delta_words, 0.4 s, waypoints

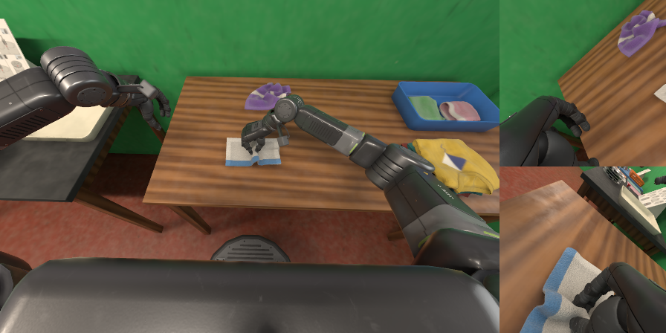R 10 550 393, 0 100 1, -100 0 4, 4, tips 15 31 125, 24 49 125, 7 50 125, -10 40 61, -21 40 55. L -261 379 382, 0 100 0, -13 0 -99, 37, tips 15 -21 124, 24 -73 125, 6 -73 125, -10 -40 66, -22 -39 60. Base. Camera 569, 0 86 50, 100 0 0

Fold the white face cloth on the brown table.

R right 1 up 2 near 1 tipaway 0 close 4t505537483i494483492m498483490r500501497l500501497 L right 0 open 1t500500500i500500500m500500500r500500500l500500499 B500500500
